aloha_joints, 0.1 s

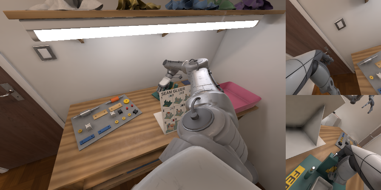R joints 49 79 -72 46 144 -87 -118, 483 -670 75, -1 4 -100, 9 100 4, 21, tips 16 33 134, 24 71 135, 6 71 135, -12 74 132. L joints 82 57 -49 119 69 -99 74, 633 148 438, 0 0 -100, -100 0 0, 104, tips 9 10 133, 25 -112 135, 6 -113 135, -11 -113 131. Torso joints 748. Base. Head -44 41. Camera 117 -61 654, 54 -52 -66, -70 -72 0
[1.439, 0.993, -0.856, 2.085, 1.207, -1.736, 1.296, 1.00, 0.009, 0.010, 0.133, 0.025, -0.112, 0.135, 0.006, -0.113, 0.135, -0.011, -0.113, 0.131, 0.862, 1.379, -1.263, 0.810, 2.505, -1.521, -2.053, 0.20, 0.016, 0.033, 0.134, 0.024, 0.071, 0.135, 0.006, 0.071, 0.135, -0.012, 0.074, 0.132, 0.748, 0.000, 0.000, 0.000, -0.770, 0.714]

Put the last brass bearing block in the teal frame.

[1.439, 0.994, -0.855, 2.086, 1.207, -1.736, 1.296, 1.00, 0.009, 0.010, 0.133, 0.025, -0.112, 0.135, 0.006, -0.113, 0.135, -0.011, -0.113, 0.131, 0.842, 1.356, -1.253, 0.788, 2.497, -1.507, -2.071, 0.06, 0.014, 0.063, 0.122, 0.023, 0.053, 0.129, 0.006, 0.058, 0.130, -0.012, 0.074, 0.131, 0.748, 0.000, 0.000, 0.000, -0.770, 0.714]
